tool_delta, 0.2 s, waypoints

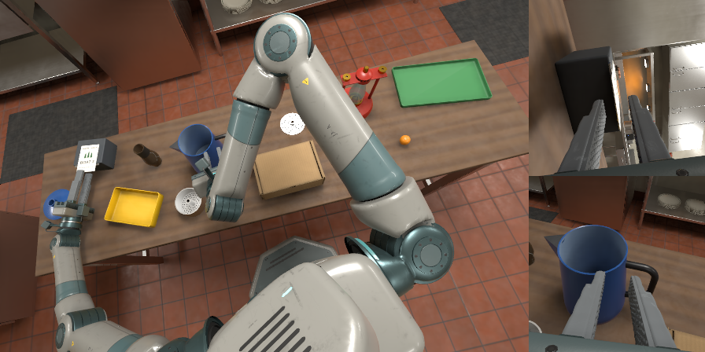R -233 691 311, -33 58 75, 93 4 37, 30. L -786 835 314, 3 -1 100, 0 -100 -1, 30. Base. Camera 911, -10 94 32, 99 11 0

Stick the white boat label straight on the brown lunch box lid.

R500500500500500500500 L502499518500500500500 B500500500
